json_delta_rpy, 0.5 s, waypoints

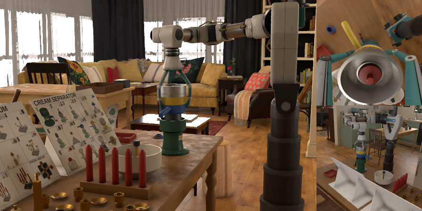R 451 -103 205, -1 -1 -100, -43 90 0, 105, tips 0 -56 199, 51 30 200, -52 31 200. Base. Camera 64 1535 457, 26 -95 -15, -96 -26 -1

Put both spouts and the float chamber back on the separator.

{"arm": {"position": {"x": -0.3, "y": 0.4, "z": -16.7}, "rotation": {"roll": 0.0, "pitch": -0.6, "yaw": 0.3}, "grip": 0.51, "thumb": {"thumb_x": 0.0, "thumb_y": 19.6, "thumb_z": -1.5}, "index": {"index_x": -30.0, "index_y": -15.4, "index_z": -3.0}, "middle": {"middle_x": 30.0, "middle_y": -15.1, "middle_z": -3.0}}, "base": {"forward": 0.0, "left": 0.2, "turn_left": 0.0}}
